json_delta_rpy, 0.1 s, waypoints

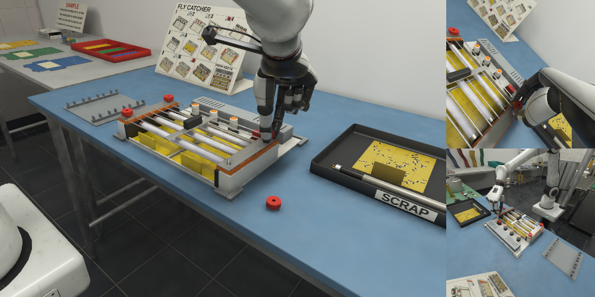R 595 -165 82, -2 1 -100, 95 32 -2, 17, tips 19 46 176, 34 85 178, 9 85 178, -14 60 79, -31 59 72. Base. Camera 77 -471 380, 66 55 -50, 65 -76 1

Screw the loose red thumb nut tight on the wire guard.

{"arm": {"position": {"x": 0.0, "y": -0.4, "z": -1.0}, "rotation": {"roll": -0.8, "pitch": -0.7, "yaw": -13.0}, "grip": 0.01, "thumb": {"thumb_x": 2.7, "thumb_y": 13.3, "thumb_z": -3.6}, "index": {"index_x": -1.7, "index_y": -6.9, "index_z": -2.0}, "middle": {"middle_x": -1.0, "middle_y": -4.8, "middle_z": -2.2}, "ring": {"ring_x": -0.2, "ring_y": 0.6, "ring_z": -0.5}, "little": {"little_x": 0.6, "little_y": -0.1, "little_z": -0.1}}, "base": {"forward": -0.1, "left": 0.1, "turn_left": 0.0}}
